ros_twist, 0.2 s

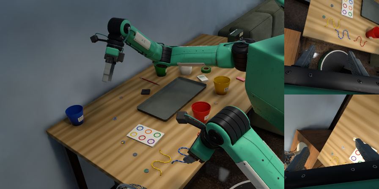R 660 -361 1177, 47 29 -84, -29 -85 -45, 110. L 530 94 1121, 3 -60 -80, -84 -44 30, 77. Base. Camera 833 599 1680, -26 -81 -53, -92 37 -11

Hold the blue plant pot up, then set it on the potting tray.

right_twist: {linear: {x: 0.169, y: -0.091, z: -0.120}, angular: {x: -0.06, y: 0.84, z: -0.39}}
right_gripper: {position: 0.110}
left_twist: {linear: {x: 0.044, y: -0.143, z: -0.094}, angular: {x: 0.46, y: 0.42, z: 0.52}}
left_gripper: {position: 0.071}
cmd_vel: {linear: {x: 0.000, y: 0.000}, angular: {z: 0.00}}
